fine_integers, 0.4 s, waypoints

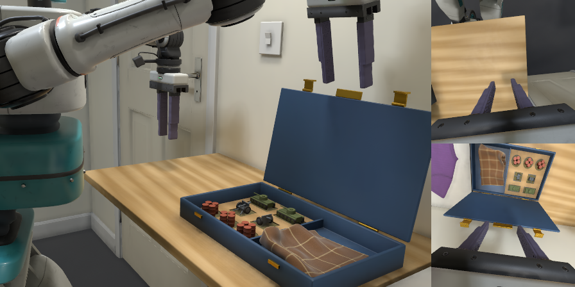R 625 -162 299, 23 7 -97, -30 95 0, 79. L 361 270 107, -1 0 -100, -34 94 0, 44. Base. Camera 141 -904 364, 28 93 -23, 96 -28 3
62483,-16193,29862,-4386,28659,511,7911,36096,26991,10682,5341,-30893,59,4406,0,0,0

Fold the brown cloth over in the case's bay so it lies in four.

57302,-18610,28322,-2717,28952,463,7411,36072,26976,10699,5341,-30896,53,4406,-1,5,-2
